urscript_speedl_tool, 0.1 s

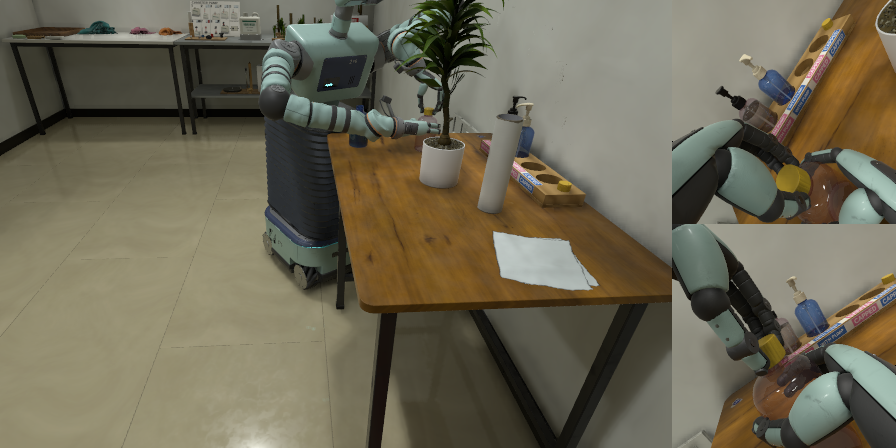R 296 378 1291, 56 21 80, 82 -1 -57, 37, tips 16 17 103, 18 67 104, 4 65 105. L 287 324 1272, 0 100 0, -97 0 25, 23, tips 12 -20 105, 21 -55 106, 5 -57 106. Base. Camera 1180, 1 49 87, 100 -2 0

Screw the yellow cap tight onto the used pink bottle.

speedl(in_tool([0.000, 0.000, 0.000, 0.00, 0.00, 0.00]), a=5) # right
rq_move(186) # right
set_thumb([0.000, 0.000, 0.000]) # right
set_index([0.000, 0.000, 0.000]) # right
set_middle([0.000, 0.000, 0.000]) # right
speedl(in_tool([0.003, 0.001, 0.003, -0.01, 0.01, 0.99]), a=5) # left
rq_move(234) # left
set_thumb([0.008, -0.035, -0.018]) # left
set_index([-0.003, 0.021, -0.007]) # left
set_middle([0.000, 0.018, -0.009]) # left
set_base([0.000, 0.000, 0.00])
